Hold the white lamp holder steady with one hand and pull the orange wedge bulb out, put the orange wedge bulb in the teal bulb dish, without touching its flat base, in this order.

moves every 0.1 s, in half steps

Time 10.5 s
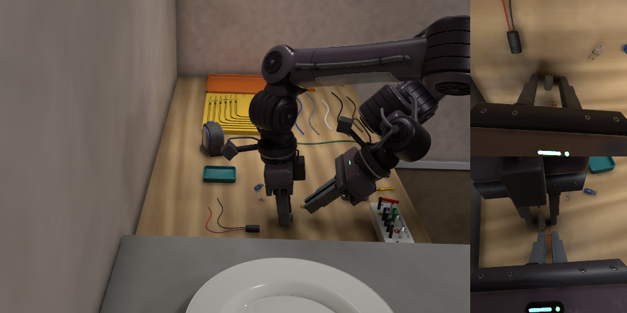C528 R538642470430571508512500599009e605619541 L528648468517599498512500599034e578556433

R496484539 L502474491
R492486552 L501462480e502470489
R489488559 L503456457e503458466
R489488562 L505454433
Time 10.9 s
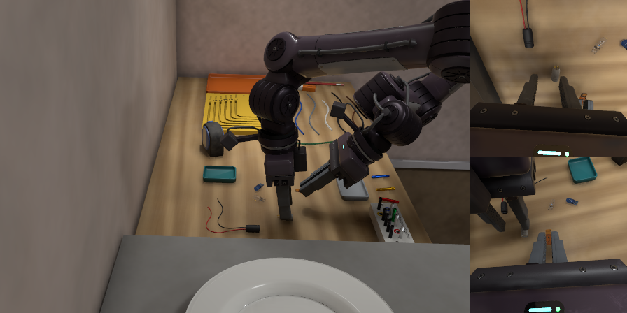C528 R536639481430571508512500599009e609621547 L527641463516599498512500599034e579549428

R489488562 L505454417
R485488561500498500500 L505456409
R470490556 L505458409
R453492549 L505460415
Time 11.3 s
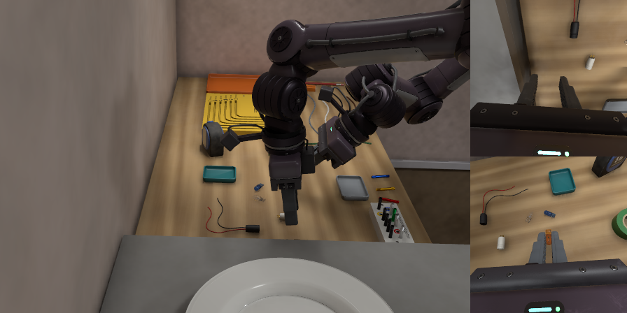C528 R531637494430571507511501599009e611621556 L528631444516599498512500599034e581541413

R431494541 L503468432e515470473
R416496533 L504478453e512474489
R407498531500498500500 L505486476
R407498528
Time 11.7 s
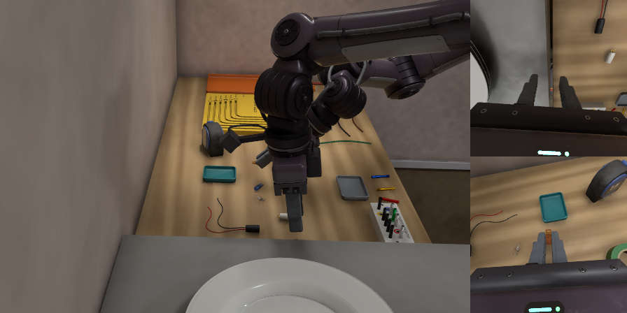C528 R513637502430571507511500599009e601608564 L528626433517599498512500599034e584535407

R415502525
R428510520
R450512512
R470512504
